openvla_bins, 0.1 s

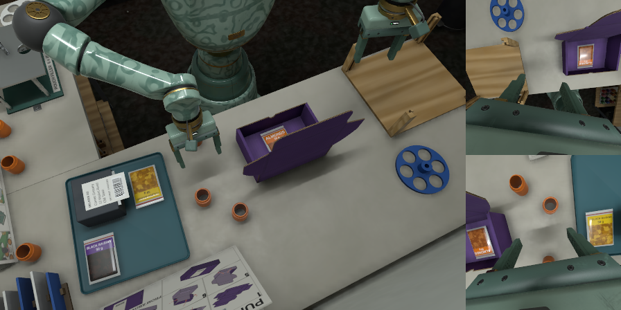R -86 2 840, 12 63 76, -92 37 -16, 91. L 338 -238 768, 6 51 86, -100 8 2, 70. Camera 907, 1 -40 -92

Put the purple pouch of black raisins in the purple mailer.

111 141 116 125 130 128 217 128 128 128 128 128 128 162
